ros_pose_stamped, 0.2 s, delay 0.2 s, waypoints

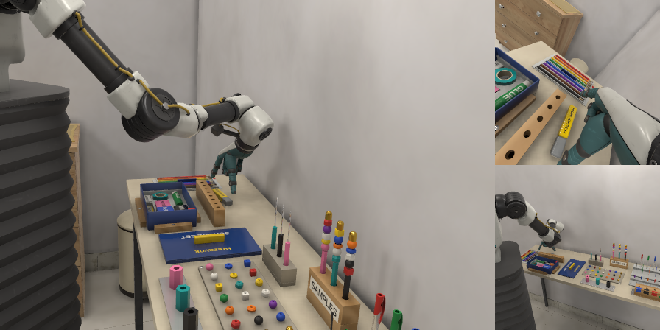R 450 -378 47, -12 8 -99, 63 78 -1, 86, tips 14 -19 120, 22 119 118, 6 43 74, -10 41 66, -21 39 60. Base. Camera -666 -972 494, 87 41 -29, 44 -90 5
pose: {position: {x: 0.4504, y: -0.3784, z: 0.0472}, orientation: {x: -0.333, y: -0.940, z: -0.017, w: 0.070}}
gripper: {position: 0.0855}
thumb: {thumb_x: 0.0144, thumb_y: -0.0194, thumb_z: 0.1202}
index: {index_x: 0.0225, index_y: 0.1189, index_z: 0.1181}
middle: {middle_x: 0.0061, middle_y: 0.0434, middle_z: 0.0741}
ring: {ring_x: -0.0098, ring_y: 0.0406, ring_z: 0.0665}
little: {little_x: -0.0210, little_y: 0.0386, little_z: 0.0597}
base: {forward: 0.0000, left: 0.0000, turn_left: 0.000}

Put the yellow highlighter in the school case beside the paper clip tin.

pose: {position: {x: 0.4485, y: -0.3781, z: 0.0223}, orientation: {x: -0.331, y: -0.941, z: -0.014, w: 0.069}}
gripper: {position: 0.0857}
thumb: {thumb_x: 0.0138, thumb_y: -0.0192, thumb_z: 0.1200}
index: {index_x: 0.0226, index_y: 0.1192, index_z: 0.1181}
middle: {middle_x: 0.0061, middle_y: 0.0434, middle_z: 0.0742}
ring: {ring_x: -0.0097, ring_y: 0.0406, ring_z: 0.0649}
little: {little_x: -0.0214, little_y: 0.0397, little_z: 0.0584}
base: {forward: 0.0006, left: 0.0003, turn_left: 0.000}
